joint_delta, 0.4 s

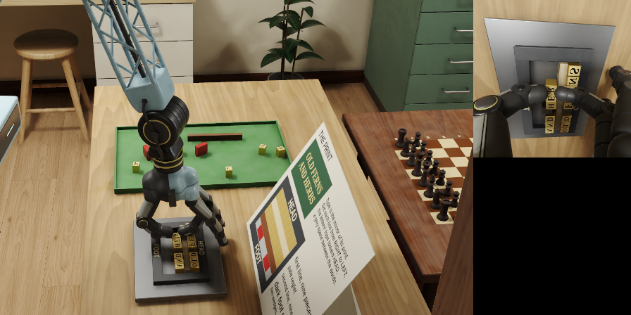R joints 1 29 -4 130 8 17 -21, 563 -36 40, 7 0 -100, 98 16 7, 8, tips 0 -18 158, 30 95 176, 0 14 160, -30 95 176. Torso joints 514. Camera 698 -1245 1030, -1 84 -55, 100 3 3

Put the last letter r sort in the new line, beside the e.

R502502501500500497499492t500505497i500500500m500494497r500500500
